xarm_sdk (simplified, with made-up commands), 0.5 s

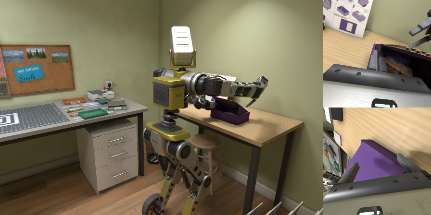R 586 -88 136, -12 60 -79, 50 -65 -57, 110. L 473 51 100, 98 1 -18, 2 -100 7, 2. Base. Camera -828 -871 531, 61 74 -29, 78 -63 1
right.set_servo_cartesian([585.7, -87.5, 136.0, -144.0, -13.1, 28.4])
right.set_gripper_position(850)
left.set_servo_cartesian([473.2, 51.0, 99.7, 157.9, -78.6, 23.0])
left.set_gripper_position(16)
base.move(0.0, 0.0, 0.0)

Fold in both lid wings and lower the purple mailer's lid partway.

right.set_servo_cartesian([571.5, -27.7, 104.9, -144.1, -13.1, 28.3])
left.set_servo_cartesian([474.0, 51.6, 97.8, 159.0, -78.0, 21.9])
left.set_gripper_position(2)
base.move(-0.1, 0.0, 0.0)
